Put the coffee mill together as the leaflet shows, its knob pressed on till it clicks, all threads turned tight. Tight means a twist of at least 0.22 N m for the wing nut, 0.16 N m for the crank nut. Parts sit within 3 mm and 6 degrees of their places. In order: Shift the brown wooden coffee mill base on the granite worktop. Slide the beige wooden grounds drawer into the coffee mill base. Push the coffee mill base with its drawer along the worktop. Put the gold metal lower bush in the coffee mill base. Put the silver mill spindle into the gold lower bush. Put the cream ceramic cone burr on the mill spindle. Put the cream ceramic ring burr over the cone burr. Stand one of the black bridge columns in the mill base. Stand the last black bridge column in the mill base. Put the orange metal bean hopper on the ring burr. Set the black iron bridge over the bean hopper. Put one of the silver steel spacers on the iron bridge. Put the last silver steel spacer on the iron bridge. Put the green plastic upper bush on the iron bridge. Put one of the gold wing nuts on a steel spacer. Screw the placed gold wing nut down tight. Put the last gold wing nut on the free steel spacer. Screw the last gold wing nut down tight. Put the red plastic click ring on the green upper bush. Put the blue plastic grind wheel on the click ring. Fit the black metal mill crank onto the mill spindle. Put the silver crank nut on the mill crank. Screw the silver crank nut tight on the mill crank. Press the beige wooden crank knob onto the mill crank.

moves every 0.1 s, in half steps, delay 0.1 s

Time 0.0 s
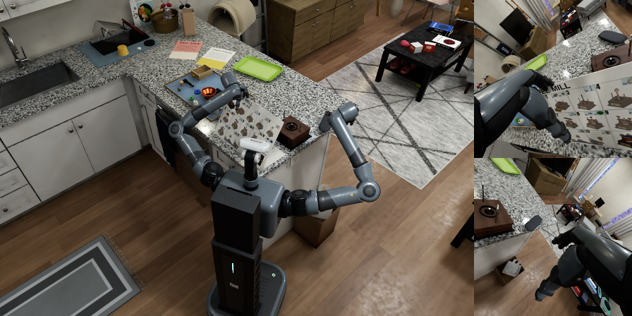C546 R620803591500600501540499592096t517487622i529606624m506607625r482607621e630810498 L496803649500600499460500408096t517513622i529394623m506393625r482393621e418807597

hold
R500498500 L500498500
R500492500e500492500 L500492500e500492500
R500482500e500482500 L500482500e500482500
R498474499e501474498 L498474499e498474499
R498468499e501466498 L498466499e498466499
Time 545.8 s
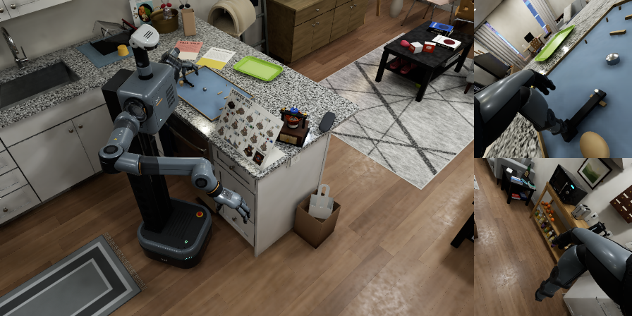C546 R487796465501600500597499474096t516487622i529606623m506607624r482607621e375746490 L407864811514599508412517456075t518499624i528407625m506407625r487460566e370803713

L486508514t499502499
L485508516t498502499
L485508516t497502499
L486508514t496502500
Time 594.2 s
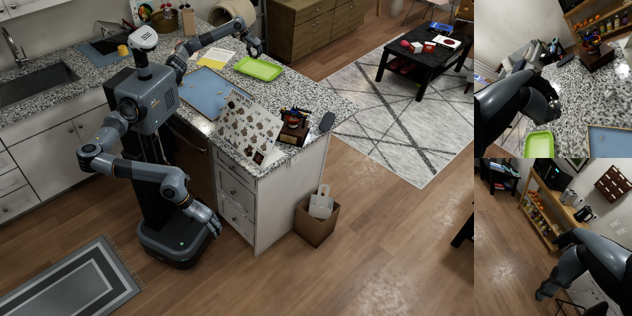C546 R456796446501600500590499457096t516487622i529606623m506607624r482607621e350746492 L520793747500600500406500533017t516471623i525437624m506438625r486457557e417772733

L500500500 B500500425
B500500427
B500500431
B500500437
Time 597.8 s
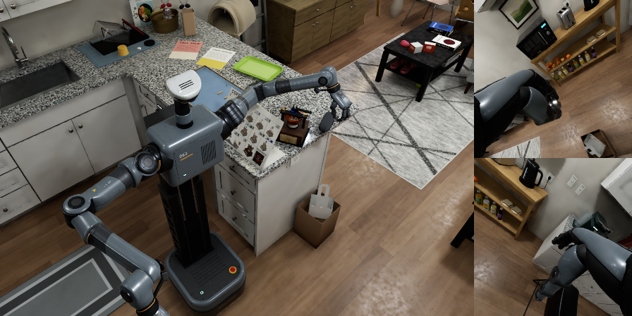C546 R444795347501600500568499426096t516487622i529606623m506607624r482607621e363746428 L614793603500600500425500566017t516471623i525437624m506438625r486457557e514772628

R502498501 B500500546
B500500552
L497498503 B500500557
B500500562
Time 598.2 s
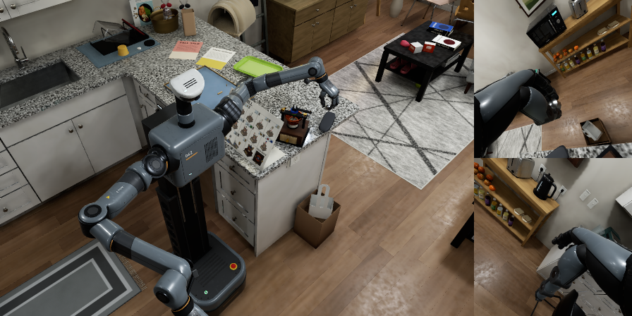C546 R471795351501600500577499437096t516487622i529606623m506607624r482607621e379747420 L604793628500600500416500555017t516471623i525437624m506438625r486457557e501772638

R503500500 B500500567
B500500571
L499500502 B500500575
B500500578
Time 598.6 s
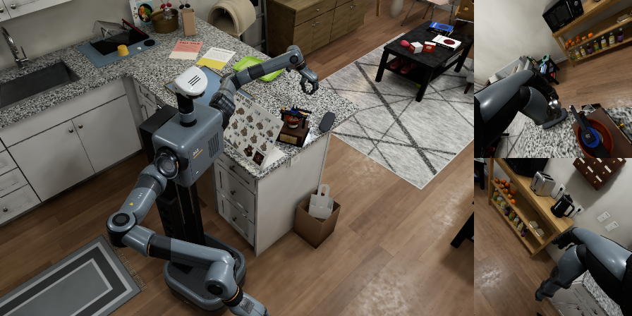C546 R509796362501600500589499453096t516487622i529606623m506607624r482607621e405747411 L583793660500600500407500537017t516471623i525437624m506438625r486457557e480772650

B500500580
B500500582
B500500583
R500500500 B500500584
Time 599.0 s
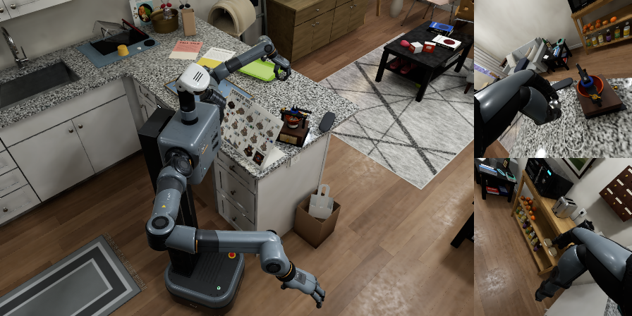C546 R549795386501600500597499476096t516487622i529606623m506607624r482607621e437747408 L549793693500600500401500513017t516471623i525437624m506438625r486457557e452772658

B500500583
B500500581
B500500580
B500500578
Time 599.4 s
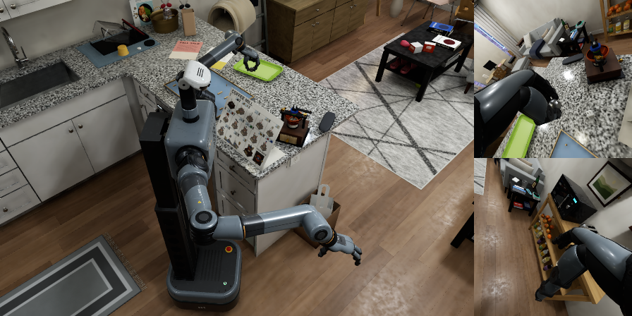C546 R584795421501600500600499501096t516487622i529606623m506607624r482607621e469747414 L507793718500600500401500488017t516471623i525437624m506438625r486457557e421772659

B500500575
B500500570
B500500567
R498500499 B500500562
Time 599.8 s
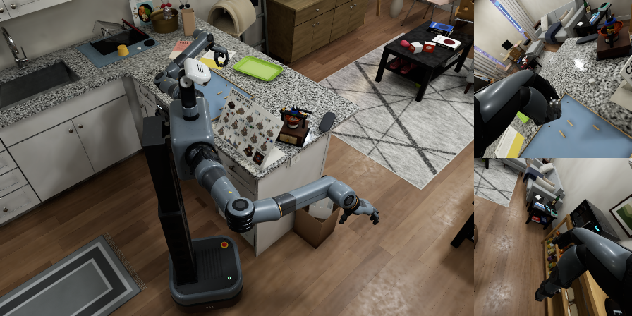C546 R608795459500600501597499524096t516487622i529606623m506607624r482607621e498747425 L463793730500600500406500465017t516471623i525437624m506438625r486457557e394772653

B500500556
R500500497 B500500550
L501498498 B500500544
R500500497 B500500538
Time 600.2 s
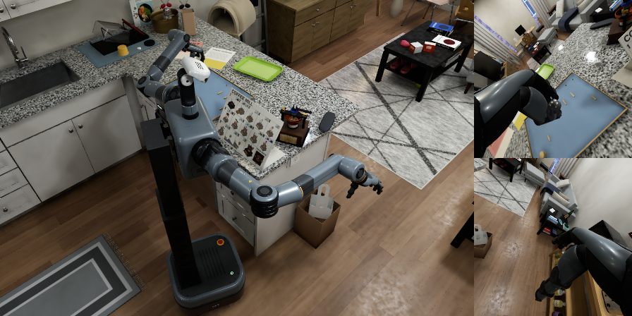C546 R619795491500600501591499541096t516487622i529606623m506607624r482607621e516747439 L429793733500600500414500449017t516471623i525437624m506438625r486457557e374772645

R500500497 L503500500 B500500531
R500500497 L503500500 B500500524
B500500518
R501500496 L503498500 B500500510
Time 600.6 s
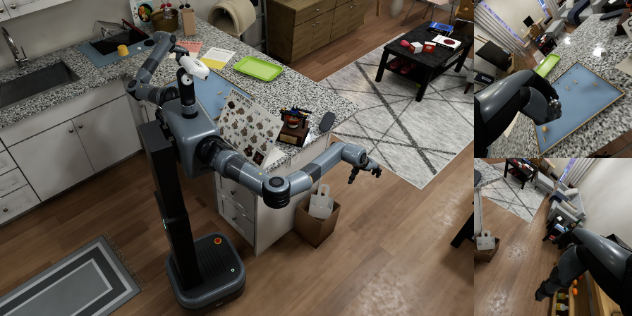C546 R623795510500600501587499550096t516487622i529606623m506607624r482607621e526747448 L410793731500600500419500441017t516471623i525437624m506438625r486457557e364772638

B502500503
B512500500
B524500499
B531500499
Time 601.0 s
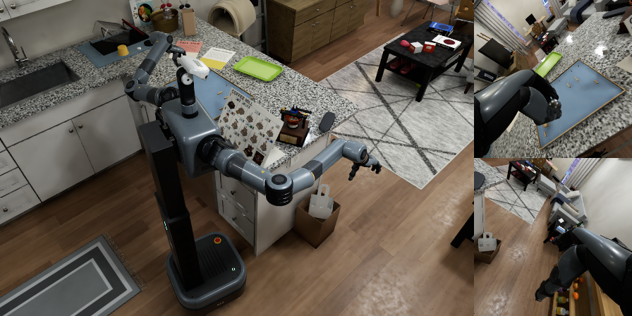C546 R624795513501600501586499552096t516487622i529606623m506607624r482607621e530746450 L408793731500600500421500439017t516471623i525437624m506438625r486457557e364772638

B528500499
B515500500
R493496497
L477494487
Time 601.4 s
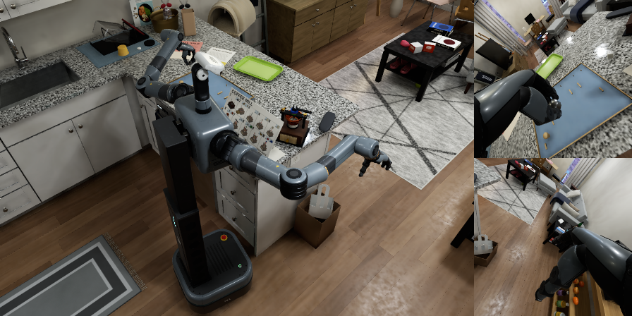C546 R638797520499600500586500552096t516487622i529606623m506607624r482607621e539747455 L421794738499600499420499439017t516471623i525437624m506438625r486457557e374772643

hold
hold
hold
hold
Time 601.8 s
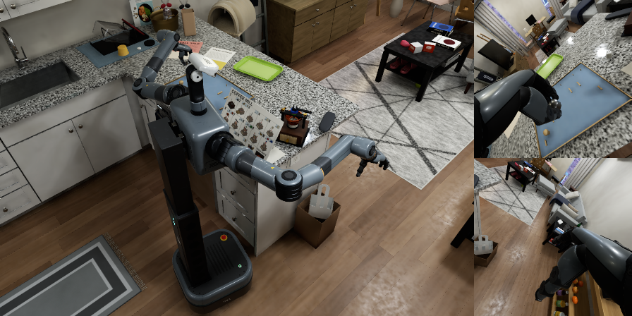C546 R632794517501600501586498552096t516487622i529606623m506607624r482607621e539746455 L416793735501600500421501439017t516471623i525437624m506438625r486457557e373772643

hold
hold
hold
hold
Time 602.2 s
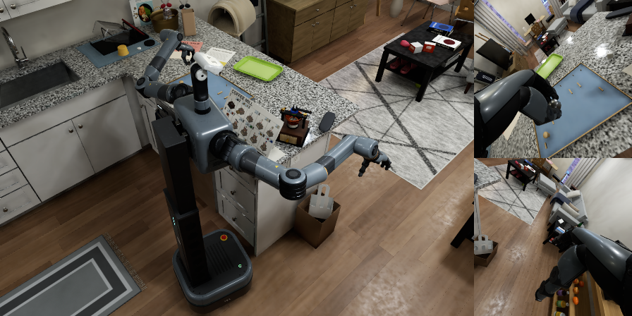C546 R635796519500600501586500552096t516487622i529606623m506607624r482607621e539746455 L419793737500600500421500439017t516471623i525437624m506438625r486457557e374772643

Le512524507
Le526548513
Le536558516
Le542556518
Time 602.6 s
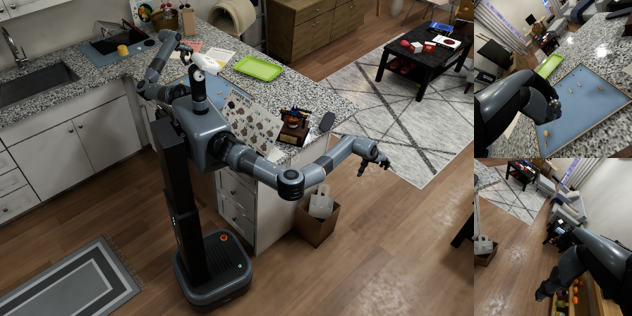C546 R634795518500600501586499552096t516487622i529606623m506607624r482607621e539746455 L418793737500600500421500439017t516471623i525437624m506438625r486457557e376778644

L497500497e546554519
Le549548522
Le552542521
Le556538522
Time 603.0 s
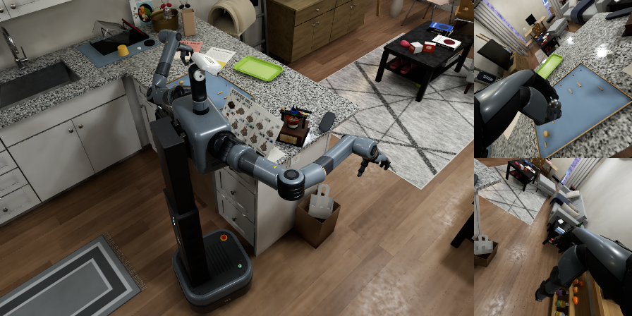C546 R634795518500600501586499552096t516487622i529606623m506607624r482607621e539746455 L418793736500600500421500439017t516471623i525437624m506438625r486457557e386790648

Le558534524
Le561528523
L500500497e553520520
L501500498e530508511
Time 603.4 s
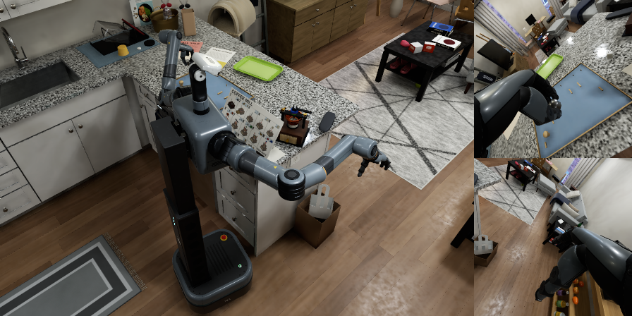C546 R635796519500600501586499552096t516487622i529606623m506607624r482607621e539747455 L418793737500600500421500439017t516471623i525437624m506438625r486457557e399798653

hold
hold
hold
L518490497e490496500
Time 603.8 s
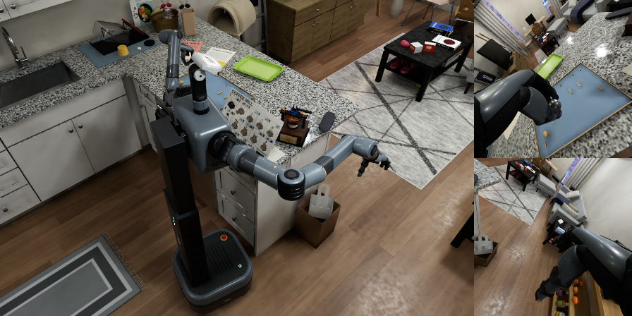C546 R635795518500600501586499552096t516487622i529606623m506607624r482607621e539746455 L418793737500600500421500439017t516471623i525437624m506438625r486457557e403799655

L541482494e481490498
L564482490e471486492
L583488487e468484489
L595496481e487494494
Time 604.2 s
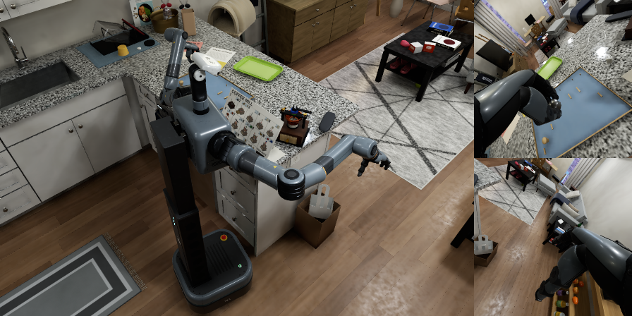C546 R635795519500600501586499552096t516487622i529606623m506607624r482607621e539746455 L429790735499600500421500439017t516471623i525437624m506438625r486457557e399797654

L602502479e509506502
L603504478
L603506475
L602506472
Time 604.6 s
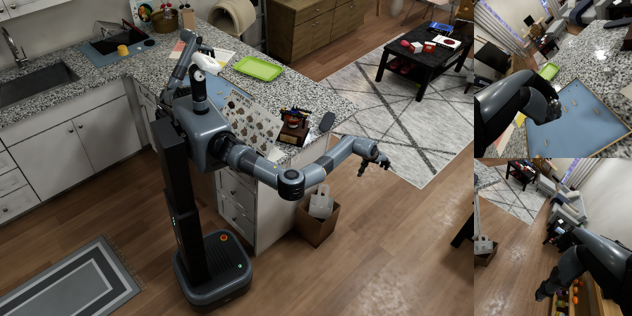C546 R635795518500600501586499552096t516487622i529606623m506607624r482607621e539747455 L451791730499600500420500439017t516471623i525437624m506438625r486457557e399797654

L601506471501500498500
L598506468
L597508465
L597510463
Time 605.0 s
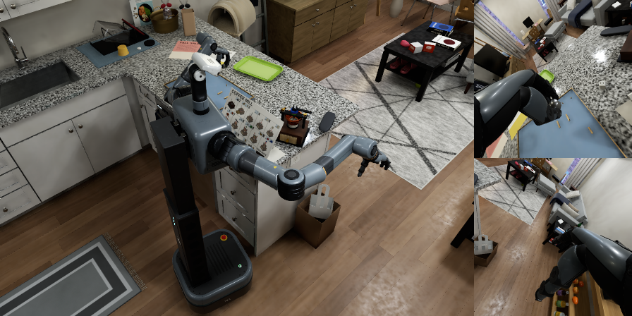C546 R635795518500600501586499552096t516487622i529606623m506607624r482607621e539746455 L474793723500600500420500439017t516471623i525437624m506438625r486457557e405798657

L597512463
L595512459
L595512456501502498500
L593512455
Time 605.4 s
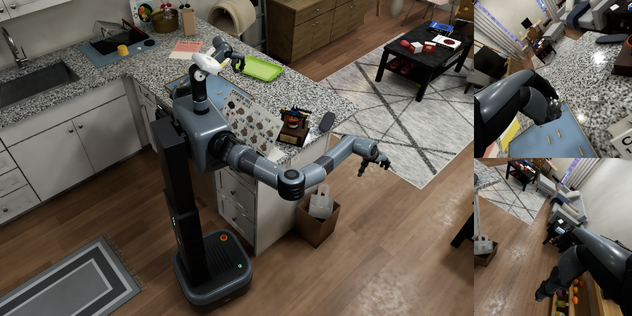C546 R635795519500600501586499552096t516487622i529606623m506607624r482607621e539746455 L495796714500600500420500440017t516471623i525437624m506438625r486457557e412798660

L590512452501500498500
L590514449
L591514448
L590514446
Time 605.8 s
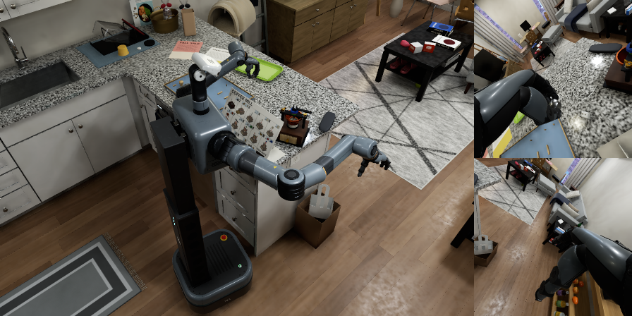C546 R635795518500600501586499552096t516487622i529606623m506607624r482607621e539746455 L516799703500600501420500440017t516471623i525437624m506438625r486457557e422797663

L586516444
L583516441
L583516439
L580518439
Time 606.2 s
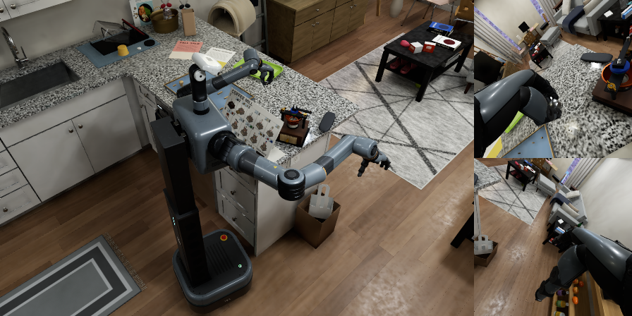C546 R635795519500600501586499552096t516487622i529606623m506607624r482607621e539746455 L535803691500600501420500440017t516471623i525437624m506438625r486457557e435798664

L580518436
L578520435501500498500
L577522434
L574522434
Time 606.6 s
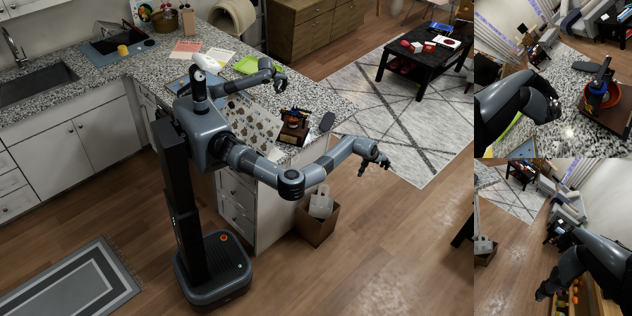C546 R635795518500600501586499552096t516487622i529606623m506607624r482607621e539746455 L553807676500600502420501440017t516471623i525437624m506438625r486457557e450799662

L570522436
L557524446
L544522456
L528520469500502497500
